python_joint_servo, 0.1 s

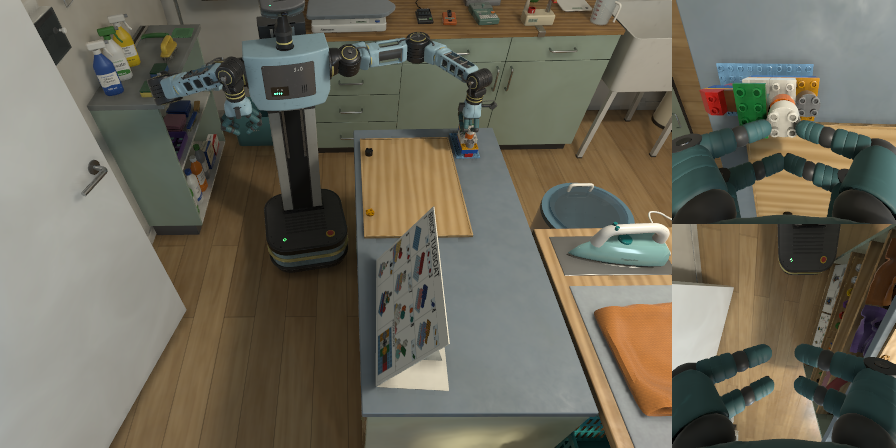R joints 109 47 -78 105 111 -111 -27, 415 -178 1145, 0 0 -100, 0 100 0, 19, tips 19 -18 109, 19 17 109, -19 17 109, -19 -17 109. L joints 63 99 -65 74 -85 91 -33, 324 655 966, -3 -2 -100, 99 -16 -2, 20, tips 19 17 109, 19 -19 109, -19 -6 108, -19 6 108. Torso joints 684. Base. Camera 1659 -48 2037, -66 9 -75, 16 99 -3
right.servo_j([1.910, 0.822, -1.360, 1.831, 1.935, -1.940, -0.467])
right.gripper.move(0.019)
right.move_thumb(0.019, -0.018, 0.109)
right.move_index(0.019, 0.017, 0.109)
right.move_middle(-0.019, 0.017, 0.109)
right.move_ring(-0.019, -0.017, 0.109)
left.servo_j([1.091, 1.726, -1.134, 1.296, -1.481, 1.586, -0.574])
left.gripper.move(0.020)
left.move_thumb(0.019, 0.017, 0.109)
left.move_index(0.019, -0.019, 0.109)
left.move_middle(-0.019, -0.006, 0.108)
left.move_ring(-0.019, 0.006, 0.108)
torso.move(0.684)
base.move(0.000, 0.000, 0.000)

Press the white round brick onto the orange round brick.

right.move_ring(-0.019, -0.018, 0.109)
left.servo_j([1.087, 1.731, -1.143, 1.299, -1.475, 1.575, -0.578])
left.gripper.move(0.005)
left.move_thumb(0.019, 0.014, 0.107)
left.move_index(0.019, -0.012, 0.105)
left.move_middle(-0.019, -0.002, 0.105)
left.move_ring(-0.019, 0.002, 0.105)
